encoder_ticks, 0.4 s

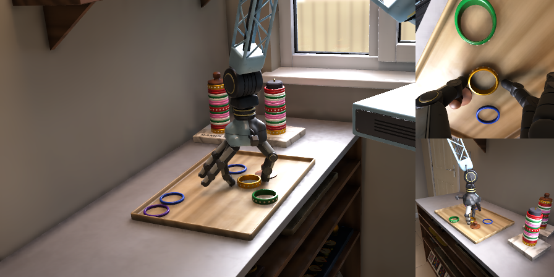R joints -62 44 -27 124 53 24 -72, 469 322 29, 0 0 -100, 46 89 1, 74, tips 0 -50 176, 30 125 157, 0 47 178, -30 124 157. Torso joints 523. Camera -699 1263 671, 78 -54 -33, -59 -80 -8
1348,2548,1736,3462,2649,2318,1234,74,0,-50,176,30,125,157,0,47,178,-30,124,157,523

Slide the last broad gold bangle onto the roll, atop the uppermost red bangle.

1347,2552,1735,3461,2650,2320,1233,63,0,-44,169,30,125,157,0,41,171,-30,124,157,523
